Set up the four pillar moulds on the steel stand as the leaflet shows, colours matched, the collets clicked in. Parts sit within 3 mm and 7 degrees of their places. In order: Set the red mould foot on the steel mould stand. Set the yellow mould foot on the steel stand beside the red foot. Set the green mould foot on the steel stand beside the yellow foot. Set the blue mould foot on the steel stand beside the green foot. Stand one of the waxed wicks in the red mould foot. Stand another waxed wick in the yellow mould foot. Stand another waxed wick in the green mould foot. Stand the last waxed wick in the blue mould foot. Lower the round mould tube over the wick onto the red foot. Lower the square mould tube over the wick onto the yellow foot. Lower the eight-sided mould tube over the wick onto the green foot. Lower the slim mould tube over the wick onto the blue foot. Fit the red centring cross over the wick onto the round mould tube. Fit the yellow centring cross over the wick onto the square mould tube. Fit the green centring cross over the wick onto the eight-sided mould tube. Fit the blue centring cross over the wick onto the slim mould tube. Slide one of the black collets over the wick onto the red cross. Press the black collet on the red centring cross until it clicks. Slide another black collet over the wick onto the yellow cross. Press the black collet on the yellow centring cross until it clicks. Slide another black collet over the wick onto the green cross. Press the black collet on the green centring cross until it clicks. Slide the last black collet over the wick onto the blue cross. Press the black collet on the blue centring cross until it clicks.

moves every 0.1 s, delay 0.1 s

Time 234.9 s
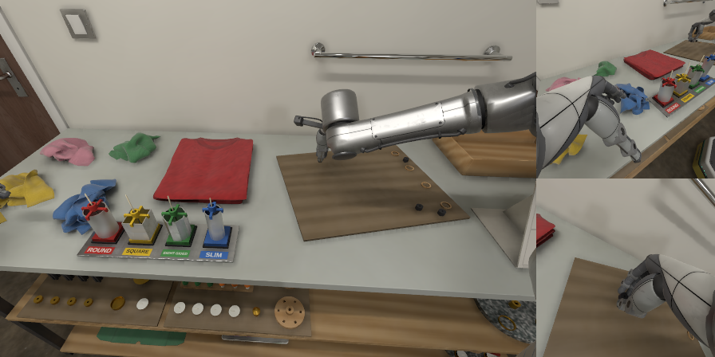C540 R540604403497600505528496596009t516537634i525562635m507563635r489546560e610529328 L347594336548587485470500405104t509510633i525388635m507387635r489387631e354572246 E485540

R449493479499497500500t500510497
R449492479500497501500t500510497e466498517
R449492479500497501500t500510497e463495516
R449492479500497500500t500510497e462496515
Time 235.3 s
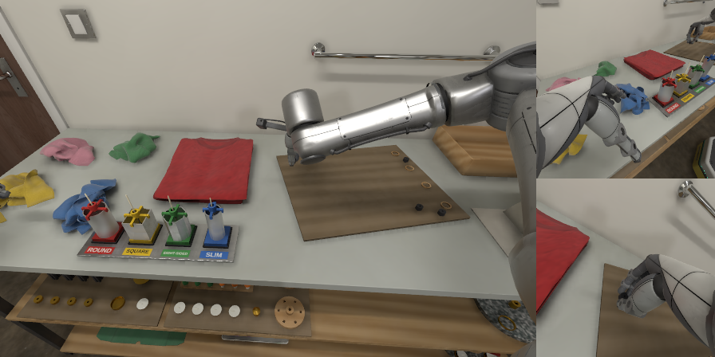C540 R518601394496600505524496597009t516537634i525562635m507563635r489546560e597528335 L347594336548587485470500405104t509510633i525388635m507387635r489387631e354572246 E485540

R450493479500497500500t499510497e460498514
R449492480499496500500t499510497e460498512
R449492480499496500500t499510497e456499511
R450492479500497500500t499510497e455500509
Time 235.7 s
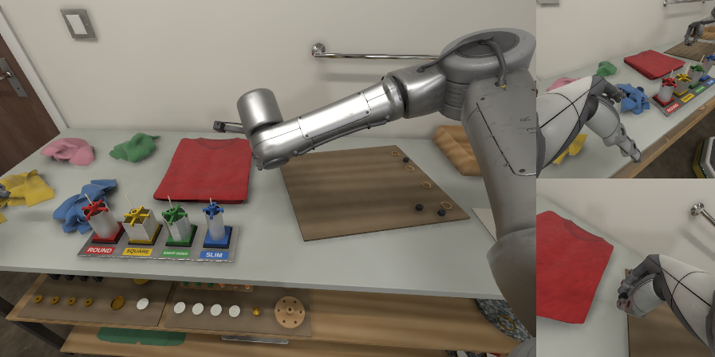C540 R495598386496600504519497598009t516537634i525562635m507563635r489546560e581526341 L347594336548587485470500405104t509510633i525388635m507387635r489387631e354572246 E485540

R450492479500497501500t499510497i500495499e454497506
R450492479500497501500t499510497
R449492479500497501500t499510497
R449492479500497500500t499510497
